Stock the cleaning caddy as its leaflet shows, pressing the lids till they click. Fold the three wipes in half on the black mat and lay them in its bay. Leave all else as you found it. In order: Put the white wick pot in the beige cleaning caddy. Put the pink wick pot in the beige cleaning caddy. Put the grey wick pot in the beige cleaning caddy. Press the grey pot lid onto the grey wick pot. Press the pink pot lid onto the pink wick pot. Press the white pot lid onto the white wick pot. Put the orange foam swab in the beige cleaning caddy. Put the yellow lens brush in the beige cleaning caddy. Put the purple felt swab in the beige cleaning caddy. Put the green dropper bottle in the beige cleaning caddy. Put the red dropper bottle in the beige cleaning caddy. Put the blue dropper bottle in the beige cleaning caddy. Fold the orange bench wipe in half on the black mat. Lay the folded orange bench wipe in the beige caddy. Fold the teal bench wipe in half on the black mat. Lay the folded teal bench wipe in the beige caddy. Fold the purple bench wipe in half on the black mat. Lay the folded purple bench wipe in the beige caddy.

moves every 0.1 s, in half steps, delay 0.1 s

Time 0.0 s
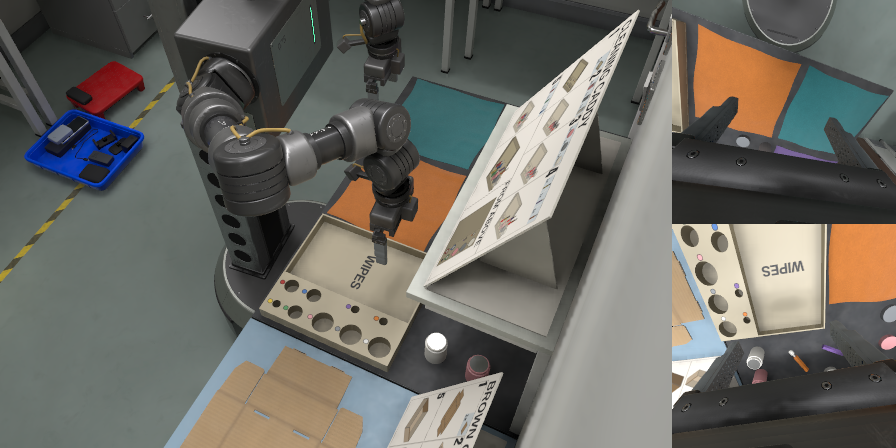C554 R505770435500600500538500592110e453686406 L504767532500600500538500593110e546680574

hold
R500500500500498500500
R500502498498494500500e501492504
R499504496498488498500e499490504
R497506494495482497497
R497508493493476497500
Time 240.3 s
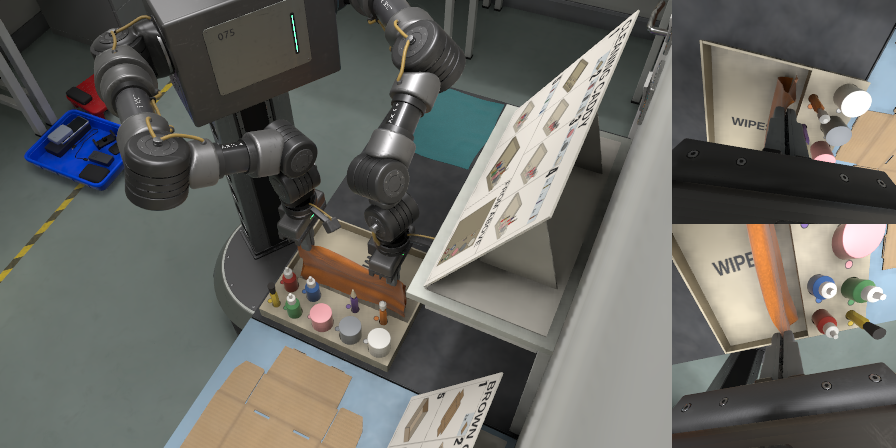C554 R461791447500600500453500412002e413696420 L505791424500600500453500411002e523696478

R516532528 L513532526
R513534526 L513532526
R513532526 L513532526e522512508
R513532526 L514532528e524510510
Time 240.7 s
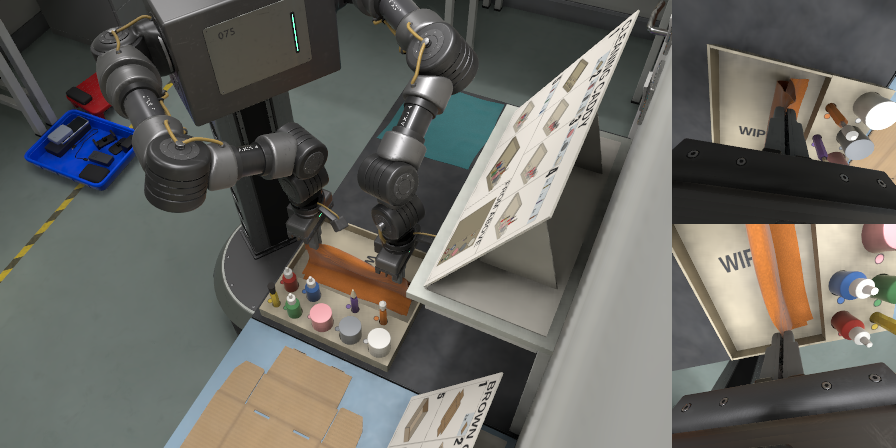C554 R464798453500600500453500412002e419700422 L508798429500600500454500411002e529699479

R513530526 L513530526
R514530528 L515530526
R514530528 L513530526
R513528526 L513528526
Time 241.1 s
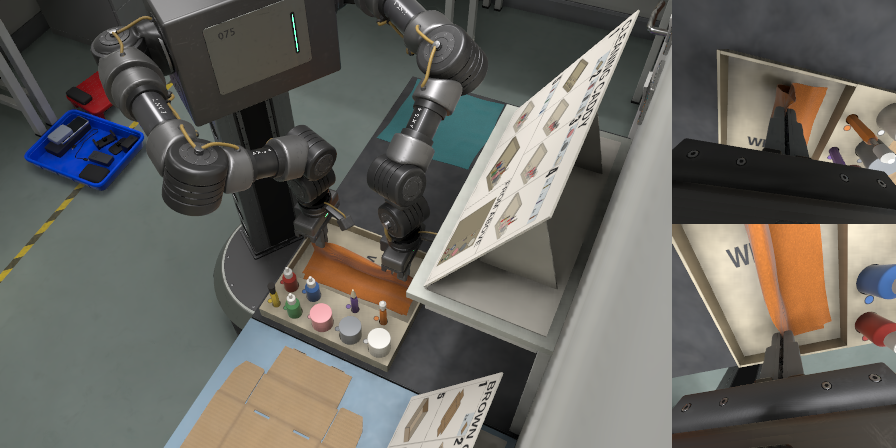C554 R467805458500600500453500412002e424706424 L511805435500600500454500411002e534701481

R513526526 L515526526
R515526526 L513526526
R513528526 L513528526
R513526526 L513528526
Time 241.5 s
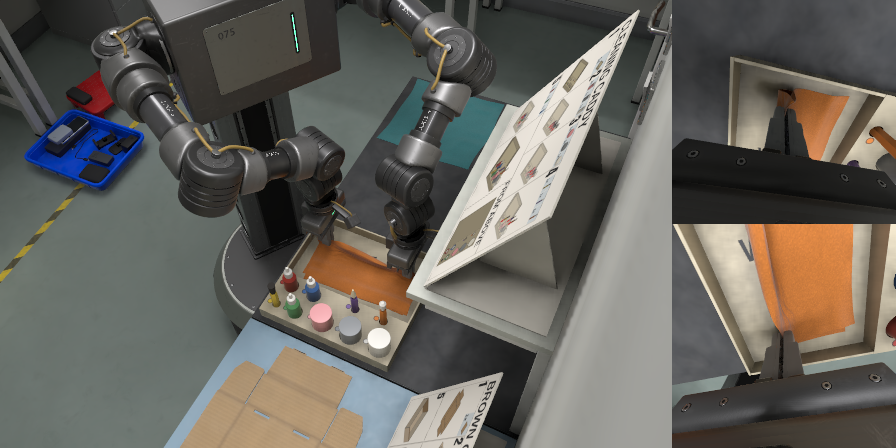C554 R470810463500600500453500412002e429711427 L513810440500600500454500411002e539705484

R510522522 L512524522
R509518517 L509518517
L504510509
R501504504
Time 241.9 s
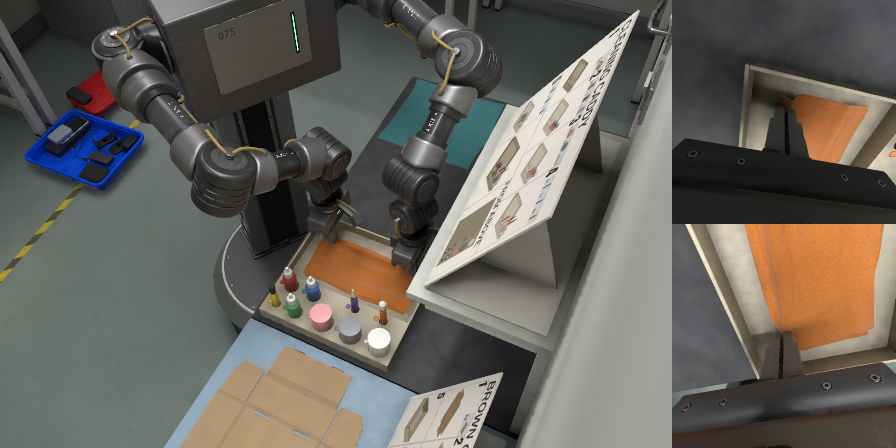C554 R472815467500600500453500412002e433716430 L516815444500600500453500411002e542708485

hold
hold
hold
R500500500500500500510 L502500502500500500510
R500500502500500500509 L502500502500500500509
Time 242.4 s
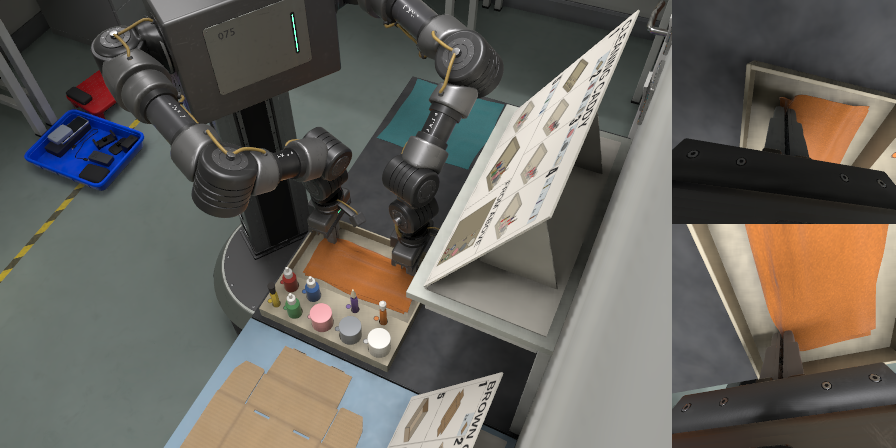C554 R472815468500600500453500412002e434716431 L515815444500600500453500411002e542708486

R503500504 L503500506
R503498507 L503500507500502500505
R506498509500500500503 L504498509
R506496511 L504496509500500500500
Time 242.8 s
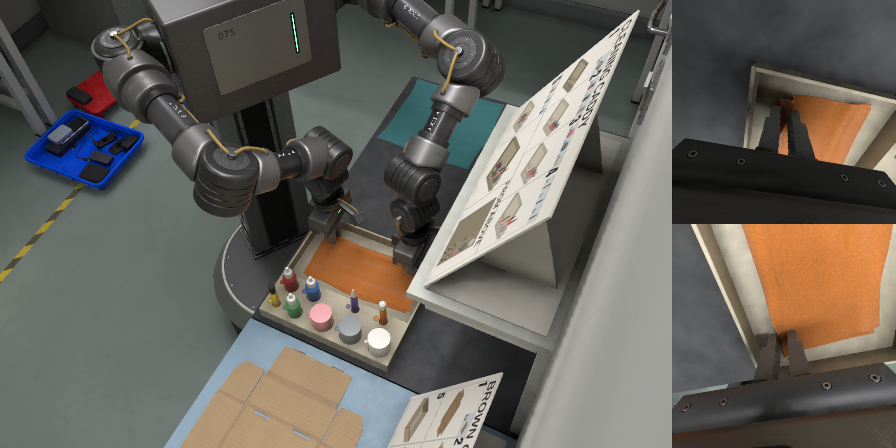C554 R472815469500600500453500412011e434716431 L516815445500600500453500412013e543708486

R504494509 L504494509
R501488506 L503490506
R500482502 L502480502
R500474498500500500504 L500472498500500500504
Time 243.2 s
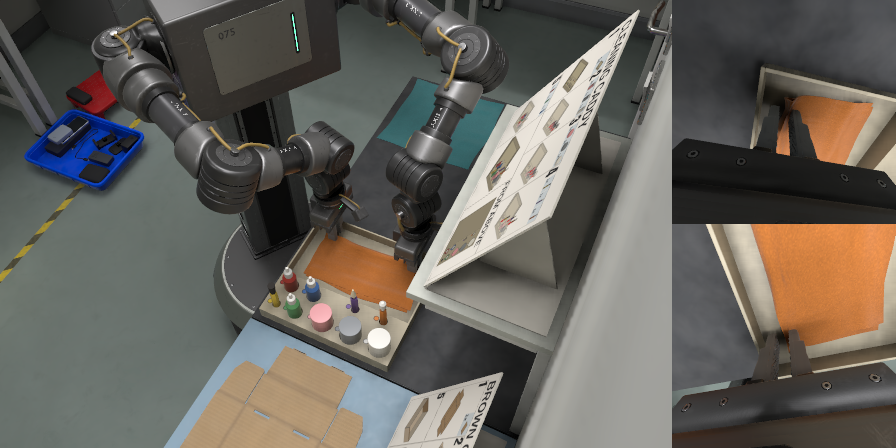C554 R473813470500600500453500412014e436716432 L517813447500600500453500412014e545707487

R497468496 L497466496
R497464494500500500506 L497464496500500500505e494468499
R498466492 L500468502e501470504
R498470490500498500506 L502472510500498500507
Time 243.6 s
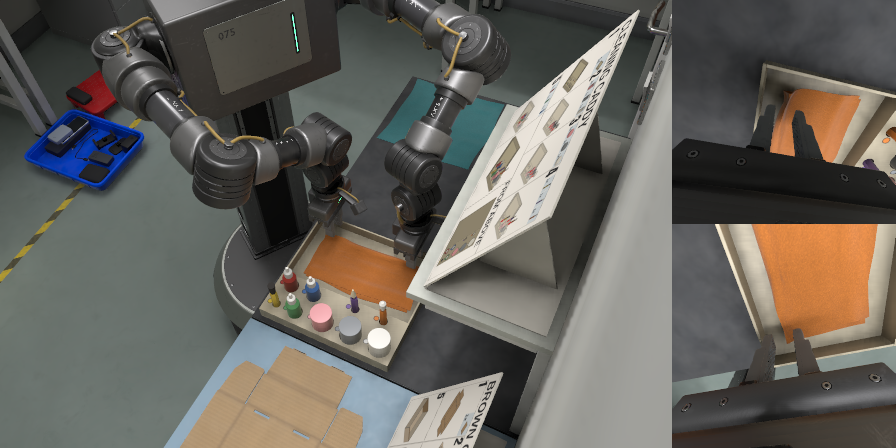C554 R473807469500600500453500412024e435711431 L517806446500600500453500412023e545702488

R500476488500492500500 L506476519500492500500
R501480485500482502504 L509478527500484500503
R501488482500474502500 L512486530500474500500
R500494480500466500503 L512494532500466500504
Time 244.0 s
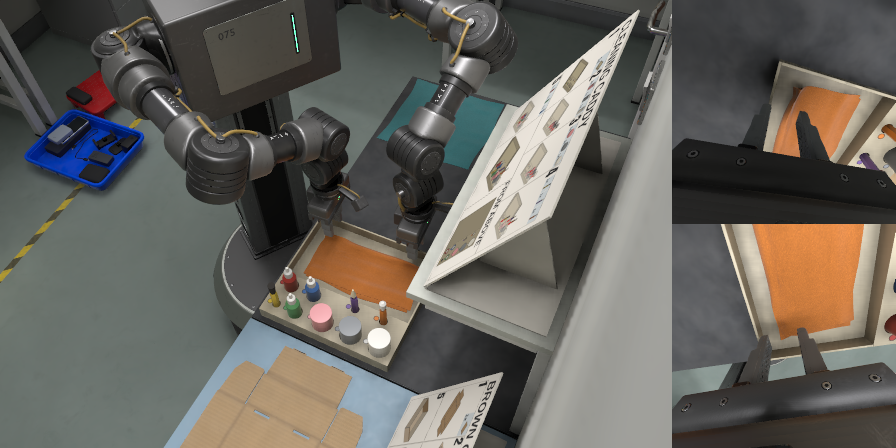C554 R473802467500600500461500408034e433706430 L518802451500600500460500408033e548698491

R500500480500462500500e493482495 L512500532502462500500
R500500480500462500504e493484495 L512500532502462500504
R500500480498462500500 L513500534500462500500
R501500482500464500500 L510500533500464500500
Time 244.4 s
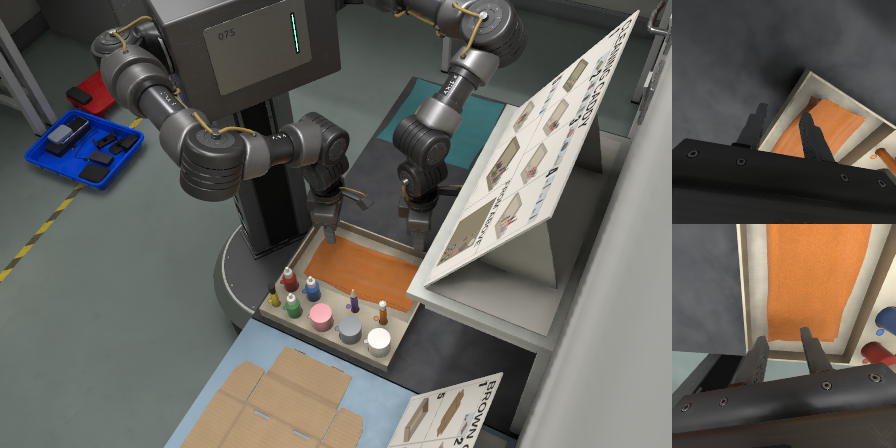C554 R473801462500600500486500401041e432703429 L521801457500600500485500401041e554698495

R501500484500470500500 L510500529500470500500
R499500486500476500503 L508500523500476500503
R500498488500482500500 L505500515500482500500
R500498492500488498500 L502500512500488500500
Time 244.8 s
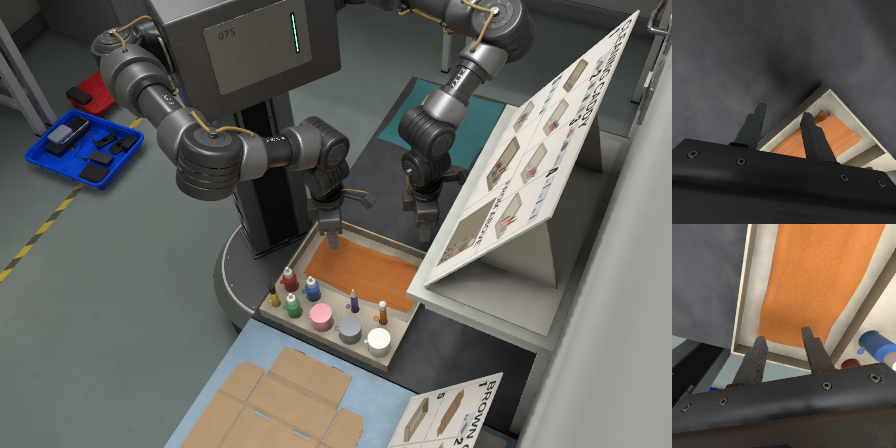C554 R473802459500600500507500400044e431702428 L523801463500600500506500400044e558699499

R499500496500494498500 L501500506500494500500
R500500500500498500500
hold
hold
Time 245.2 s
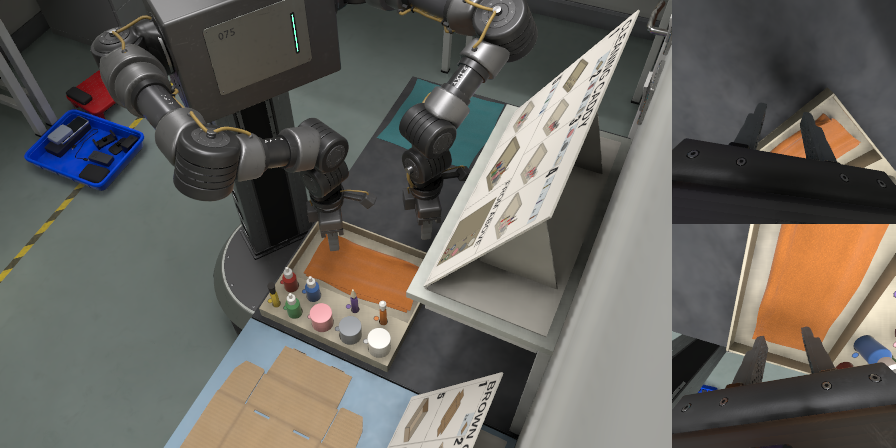C554 R473801458500600500511500401044e430702428 L523801464500600500510500401044e559699500

hold
B500500502
B500500509
B500500519
B500500529
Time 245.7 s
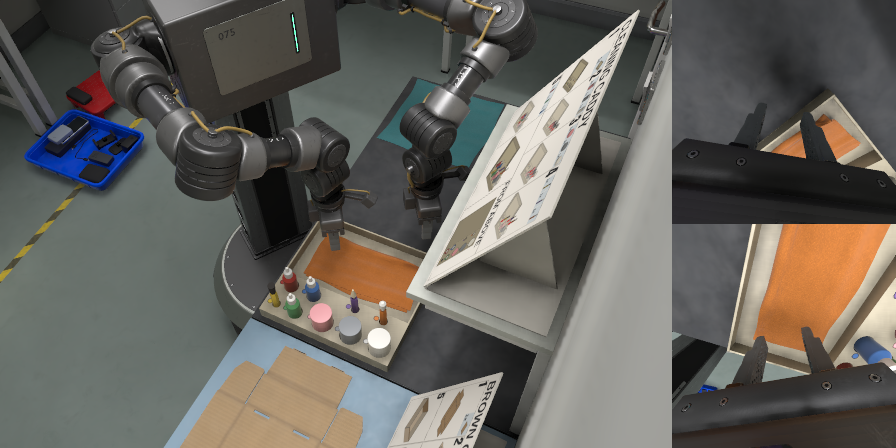C554 R474801459500600500512500401044e431702428 L523801464500600500511500401044e560699501

L503500504 B500500538
B500500548
R500500502 L502500502500498500500 B500500555
R500500502 B500500562
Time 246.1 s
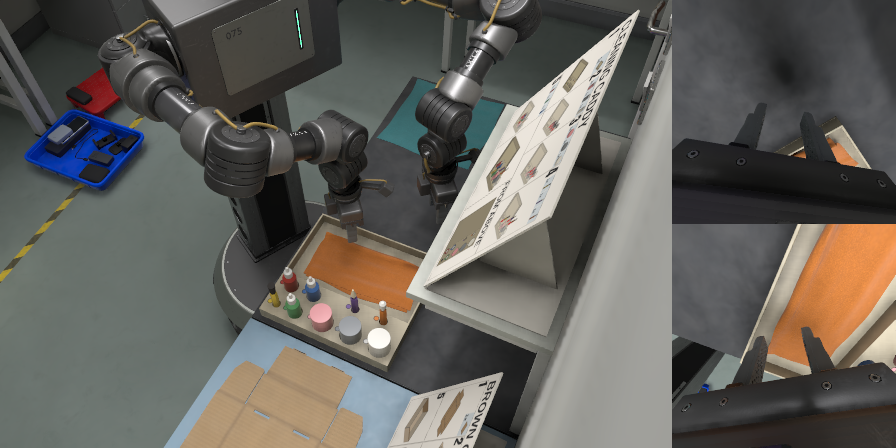C554 R484801464500600500522500403044e445702429 L533801476500600500522500402044e565699516

L500500502 B500500568
B500500573
R500500502 B500500577
B500500580
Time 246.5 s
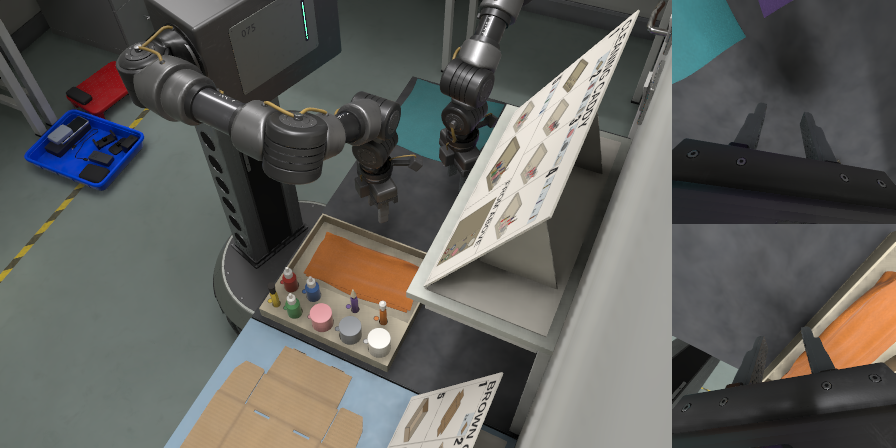C554 R500801478500600500541500409044e469702435 L546802499500600500542500409044e569699545

B500500580
B500500581
B500500580
B500500577
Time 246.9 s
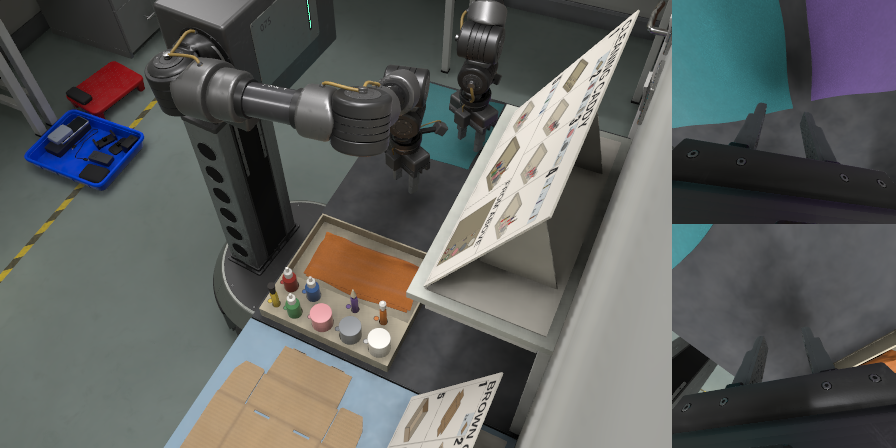C554 R516802498500600500562500422044e496702449 L555802529500600500562500422044e567699579

B500500574
B500500569
B500500564
B500500557
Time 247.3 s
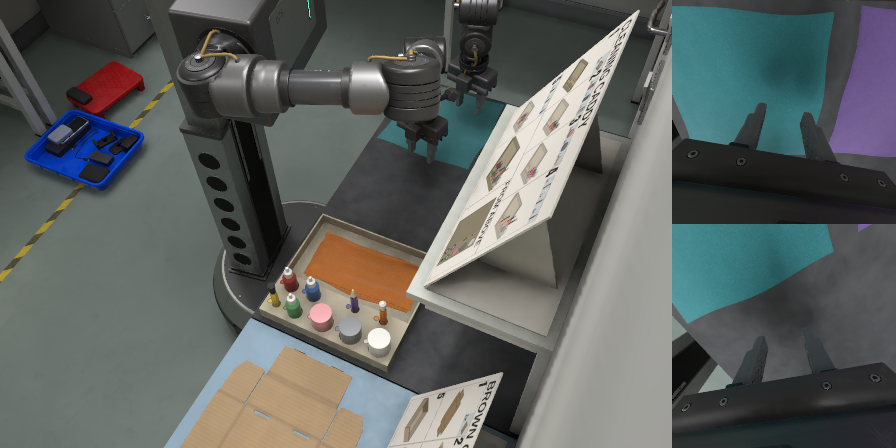C554 R526802519500600500578500437044e517702467 L557802558500600500578500438044e557699610

B500500549
B500500541
B500500532
B500500522
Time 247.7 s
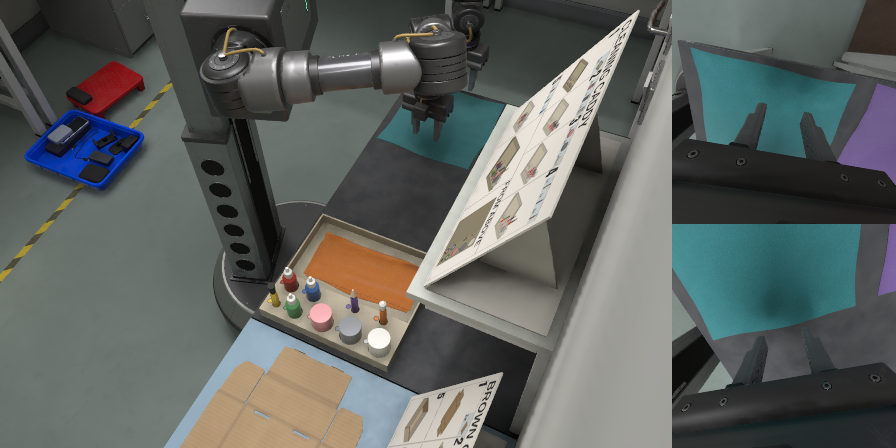C554 R529801535500600500587500450044e529702482 L554802578500600500587500450044e547699629

R499500496 L499500496 B500500512
hold
L501498496
hold
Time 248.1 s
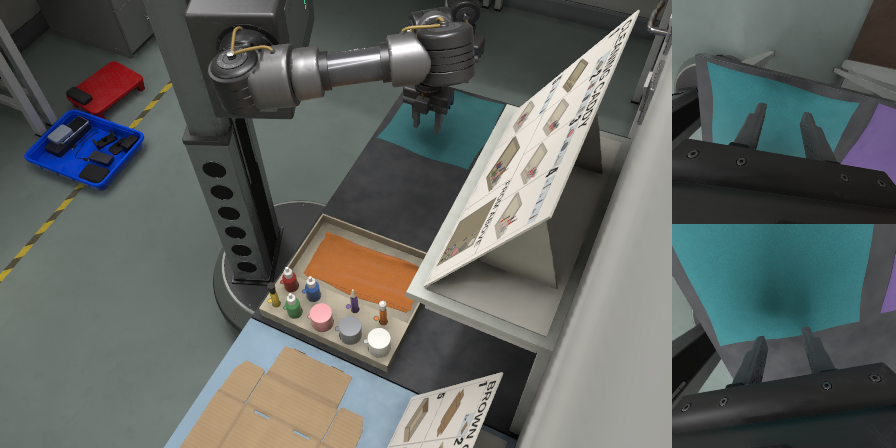C554 R530802539500600500589500454044e532702486 L553802584500600500589500454044e543699634

L500500500
hold
hold
hold
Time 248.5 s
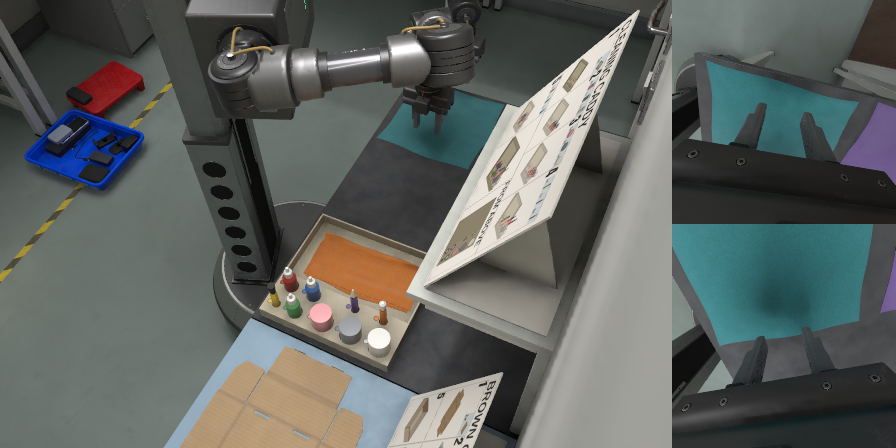C554 R530802539500600500589500454044e532702486 L553802583500600500589500454044e543699634

R500510498 L500508498
R500520498 L500520498
R498530498 L502532498
R497538496 L502538498
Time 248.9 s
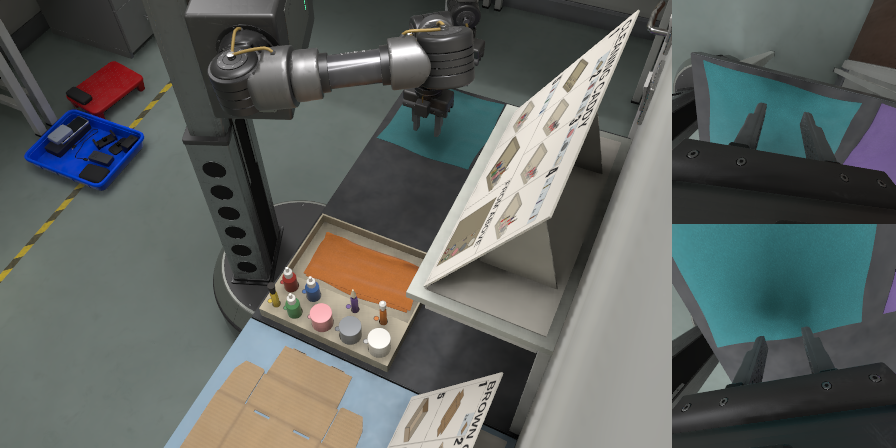C554 R530804539500600500589500454044e532703486 L553804583500600500589500454044e543701633

R497542494 L501542496500502500500
R497540496 L501540496
R497538496 L499538496
R497534496500502500500 L500532498
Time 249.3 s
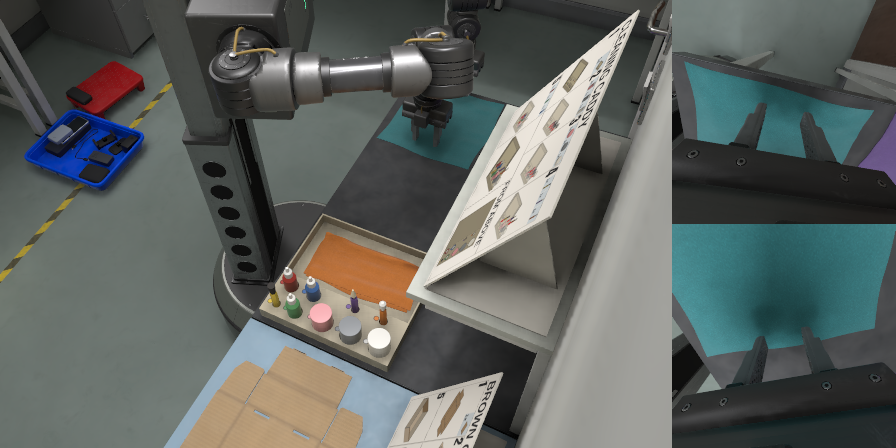C554 R530812538500600500589500454044e532710487 L554812582500600500588500453044e544707631

R500522498 L502522498
R500514500 L500514500
R500510500 L500510500
R500508500 L498508500
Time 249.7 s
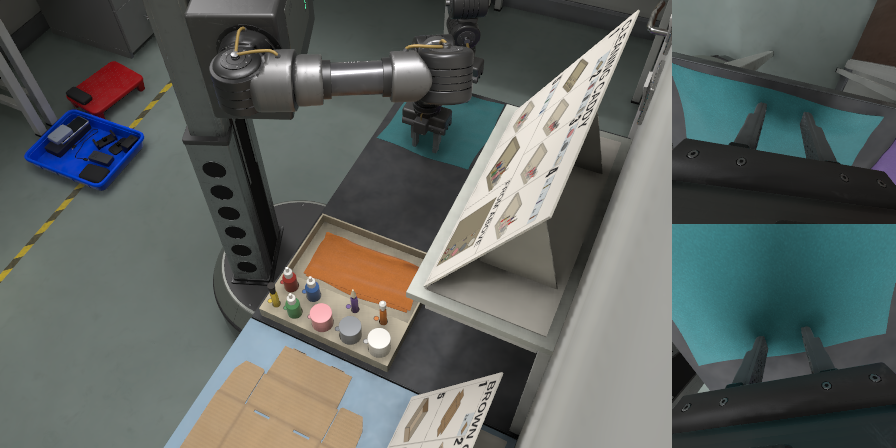C554 R529817538500600500588500453044e532714487 L554817582500600500588500453044e544711630

R500504500
L500504500
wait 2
R500504500500500500495 L500504500500500502495
hold
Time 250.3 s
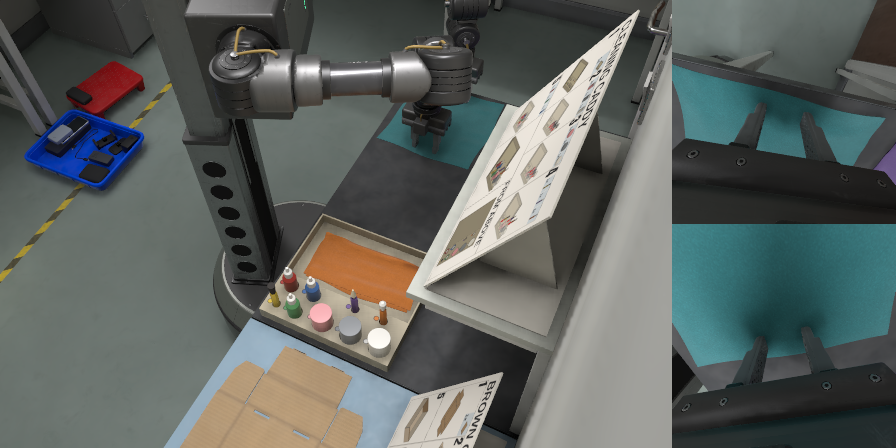C554 R529817538500600500588500453044e532715487 L554817582500600500588500453044e544712630

hold
hold
hold
hold
R500504500500500500496 L498504500500500500496
